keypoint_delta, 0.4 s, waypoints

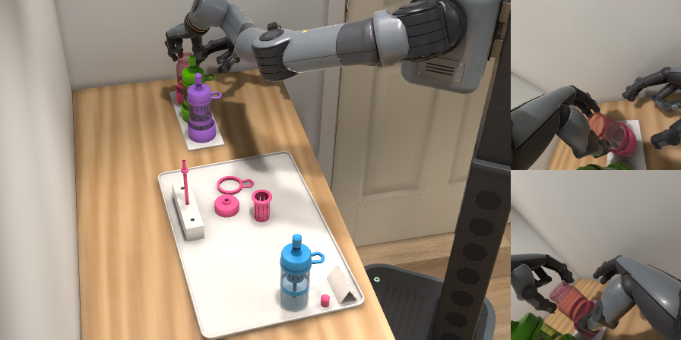R -119 1084 1777, -77 25 -58, -60 0 80, 76, tips 17 1 124, 28 93 125, 6 93 125, -13 40 67. L -186 1047 1727, -4 100 -1, 73 2 -69, 54, tips 17 -10 124, 27 -81 125, 6 -81 125, -13 -42 59. Camera 1183, 0 64 77, 100 0 0

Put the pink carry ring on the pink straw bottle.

R499500501506500494498499500t500500500i500500500m500500500r500500500 L499484500505500496498500502t500501500i500498500m500498500r500502507
